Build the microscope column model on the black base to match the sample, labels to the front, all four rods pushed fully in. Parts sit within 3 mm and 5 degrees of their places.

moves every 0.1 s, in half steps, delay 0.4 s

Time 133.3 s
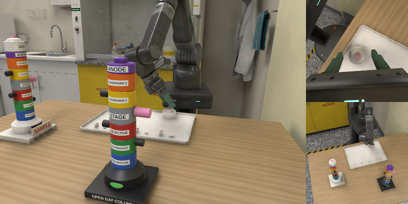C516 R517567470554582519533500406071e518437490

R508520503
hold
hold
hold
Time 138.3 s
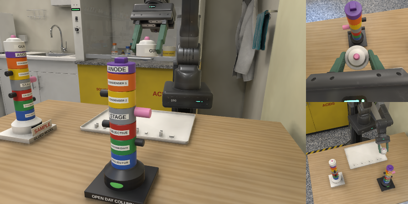C516 R495509394480582446406500535054e538425504

R485480457500538500500
R482482459498538500500
R482482459498536500500
R485484457500536500500
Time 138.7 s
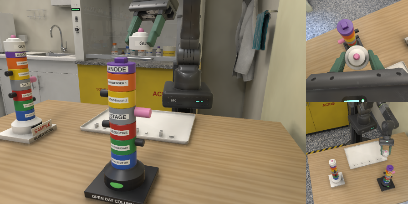C516 R491504384466582454420500560054e539430495

R483488453500534502500
R482494447500532502500
R482502448500528500500
R486522461498518500500
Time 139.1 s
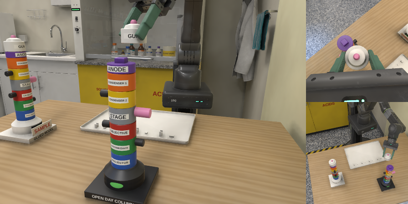C516 R487500374454582466440500580054e539439481

R492536476498508502500
R497524491
hold
R501496504500500500500
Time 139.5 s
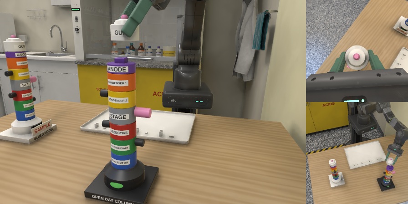C516 R483499362447582479462499593054e538459463

hold
hold
R500498502
hold
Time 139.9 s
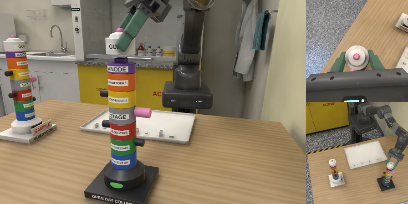C516 R482505359446582480466500594054e537466459

R502500502
R502502502
R501506504
R501512504
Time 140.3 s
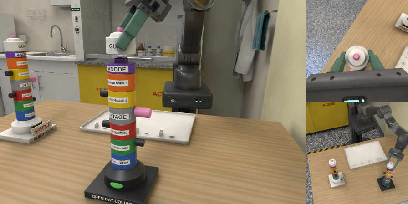C516 R482505359446582481466500594054e537466458

R500516502498500500500
R500516502
R501510504
R501502504
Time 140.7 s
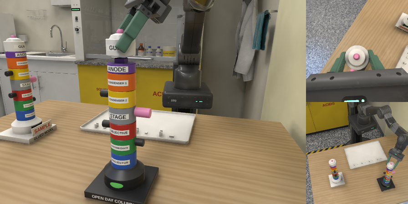C516 R482506359446582481466500594054e537466459

hold
hold
R500502502500502500514
hold
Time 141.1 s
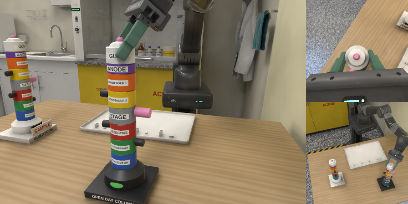C516 R482509359446582480466500594054e537465459

R502502502500500500500
hold
hold
hold
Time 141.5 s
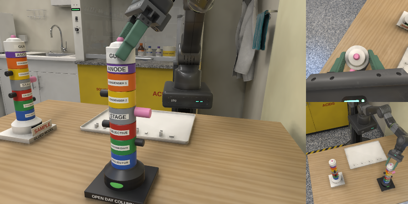C516 R482509359445581480466500594054e537465459

R507482505
R523458510
R549452520
R576466530
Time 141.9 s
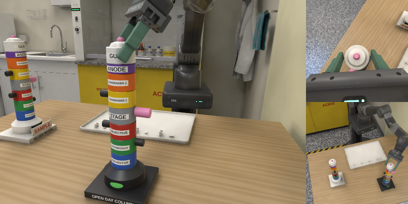C516 R482510359446582480466500594068e538465459

R594480535
R600488536
R590492535
R572492530
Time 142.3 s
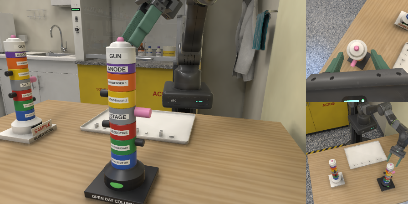C516 R489503362446581480466501594068e540461462

R547494520
R519498509
hold
hold
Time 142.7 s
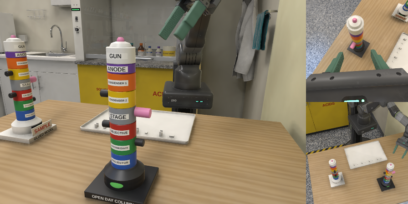C516 R510500369445581480466501594068e550449471

hold
hold
hold
R498498502
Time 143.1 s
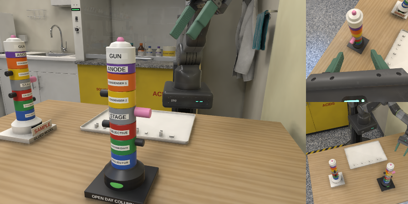C516 R514500370445581480466500594068e553446473

hold
hold
R499498504
hold
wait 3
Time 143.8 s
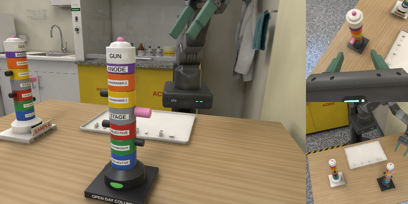C516 R514500370446581480466500594068e553447473

hold
hold
hold
hold
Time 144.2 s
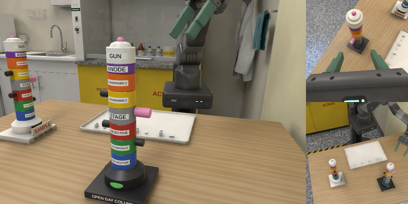C516 R514500371446581480466500594068e553446474

hold
hold
hold
hold
